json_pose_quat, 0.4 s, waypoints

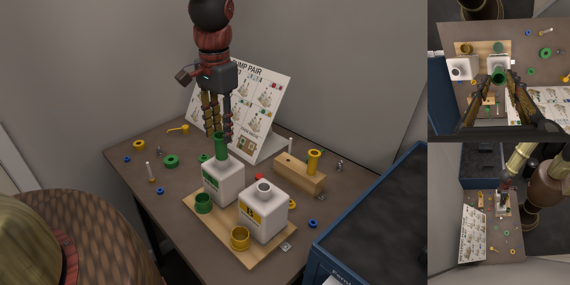R 456 262 231, 0 0 -100, -16 99 0, 39. Base. Camera 193 -232 610, 36 72 -59, 87 -49 -8
{"arm": {"position": [0.456, 0.262, 0.231], "rotation": [0.001, -0.082, 0.997, 0.002], "gripper": 0.039}, "base": [0.000, 0.000, 0.000]}

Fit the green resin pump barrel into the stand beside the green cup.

{"arm": {"position": [0.456, 0.262, 0.204], "rotation": [0.000, -0.082, 0.997, 0.001], "gripper": 0.036}}
